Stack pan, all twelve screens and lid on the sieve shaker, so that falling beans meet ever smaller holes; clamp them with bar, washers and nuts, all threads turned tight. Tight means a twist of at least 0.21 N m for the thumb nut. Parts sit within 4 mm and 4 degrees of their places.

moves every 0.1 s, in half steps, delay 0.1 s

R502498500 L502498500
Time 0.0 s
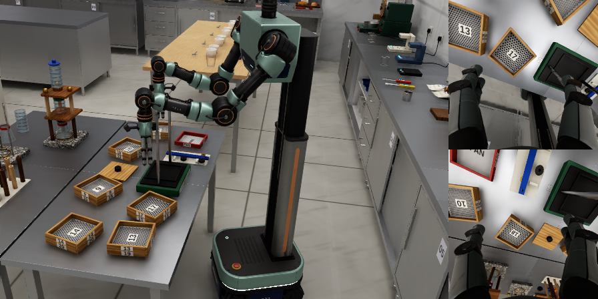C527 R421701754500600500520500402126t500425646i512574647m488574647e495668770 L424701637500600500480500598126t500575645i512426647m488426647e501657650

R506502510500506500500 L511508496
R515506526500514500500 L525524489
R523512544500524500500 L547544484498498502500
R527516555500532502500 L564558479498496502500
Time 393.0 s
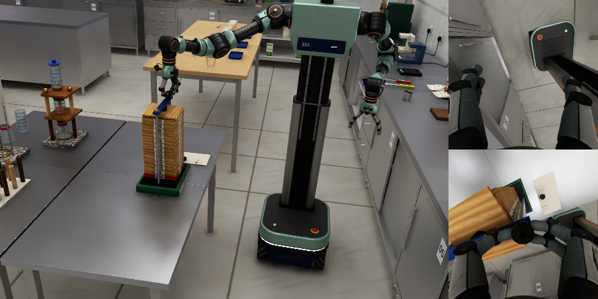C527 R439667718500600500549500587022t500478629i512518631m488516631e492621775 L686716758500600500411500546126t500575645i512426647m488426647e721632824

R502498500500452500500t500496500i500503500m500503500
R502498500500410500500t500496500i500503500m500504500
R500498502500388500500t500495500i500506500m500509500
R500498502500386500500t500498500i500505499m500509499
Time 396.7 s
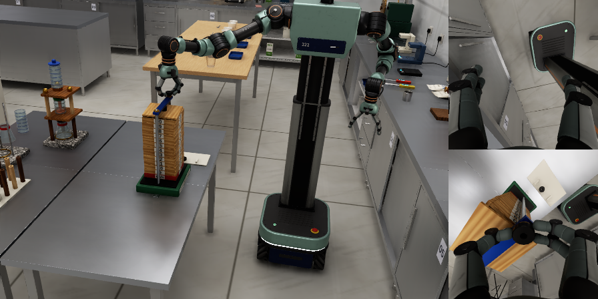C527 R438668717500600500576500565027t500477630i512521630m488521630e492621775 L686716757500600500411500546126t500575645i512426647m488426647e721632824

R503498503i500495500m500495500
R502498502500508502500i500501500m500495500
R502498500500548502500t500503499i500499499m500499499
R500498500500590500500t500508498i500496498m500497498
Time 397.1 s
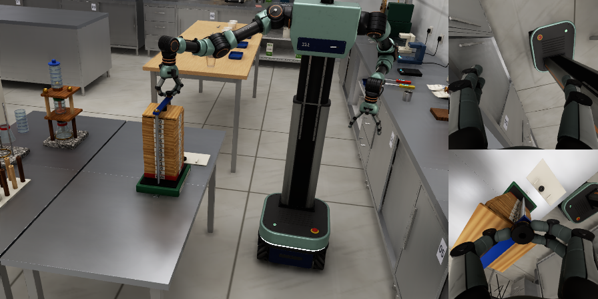C527 R439668718500600500581500559027t500474629i512519631m488517631e492621775 L686716758500600500411500546126t500575645i512426647m488426647e721632824

R500498500500610500500t500511496i500492497m500493496
R502498500500616500500t500507497i500495498m500494497
R502498502500618500500i500495498m500493497
R502498502498618500500
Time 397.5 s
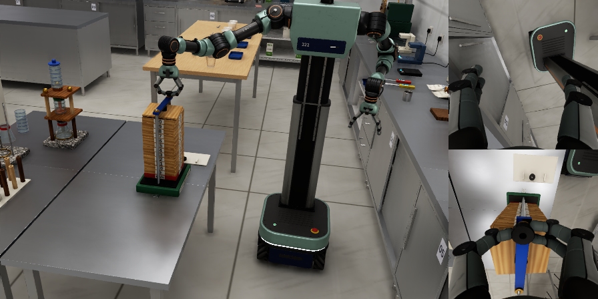C527 R438668717500600500599500484023t500478629i512517630m488518630e492621775 L686716758500600500411500546126t500575645i512426647m488426647e721632824

R504496501500616500500t500507497i500495498
R504496501500616500500t500506497m500494497
R504498501500616500500i500496498
R503498503500616500500t500506498
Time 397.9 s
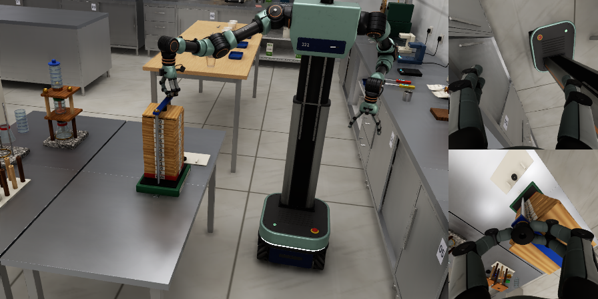C527 R438668717500600500554500416023t500477629i512517630m488517630e492621774 L686716758500600500411500546126t500575645i512426647m488426647e721632824

R503496503500618500500
R504496501500618502500t500507497
R504498501500616502500t500508497i500495498m500493497
R504498501498616500500t500509496i500494498m500492497
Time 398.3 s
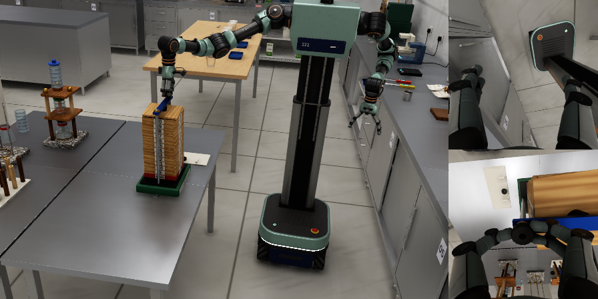C527 R438668718500600500472500404023t500477629i512517629m488517630e492621775 L686716757500600500411500546126t500575645i512426647m488426647e721632824

R504496501498616500500i500494497
R504496501500616500500t500511496i500492497m500490496
R504498501500616500500
R504498499500614502500
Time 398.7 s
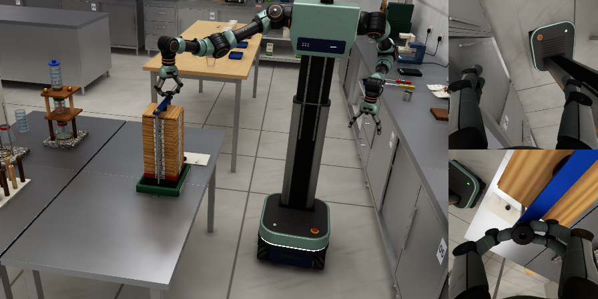C527 R438668718500600500410500457022t500478629i512517630m488517630e492621775 L686716758500600500411500546126t500575645i512426647m488426647e721632824

R504498499500616502500
R504498499500618500500
R502498498500618500500
R502498498500616500500
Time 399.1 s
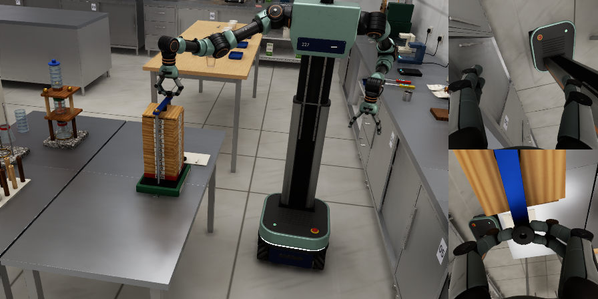C527 R438668718500600500408500539022t500478629i512517630m488518631e492621775 L686716758500600500411500546126t500575645i512426647m488426647e721632824

R502498498500616500500
R502498500500616500500
R502498500500618502500
R502498500500618502500
